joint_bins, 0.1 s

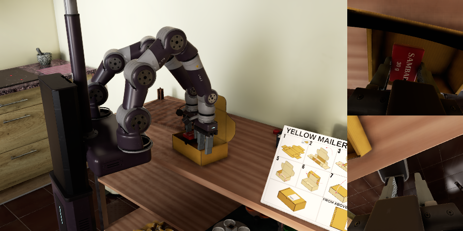R joints 5 13 25 117 -1 29 -5, 351 -218 143, -7 0 -100, 0 -100 0, 40. L joints -20 36 24 85 -1 35 24, 465 40 89, 0 1 -100, 5 -100 -1, 55. Torso joints 765. Base. Camera -476 -1386 845, 47 80 -36, 85 -52 -3

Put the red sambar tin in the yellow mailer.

128 128 128 128 128 128 128 108 129 134 130 125 130 122 124 133 128 128 128 128
